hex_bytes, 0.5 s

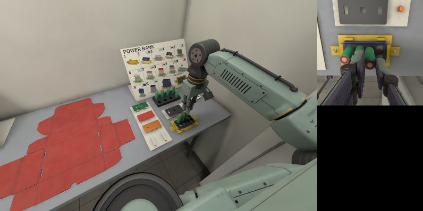R 138 381 357, 0 100 0, 89 0 46, 16. Base. Head -22 46. Camera 489, 0 72 70, 100 0 0

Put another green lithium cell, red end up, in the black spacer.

8068038327DA80B81EE95800800800800800
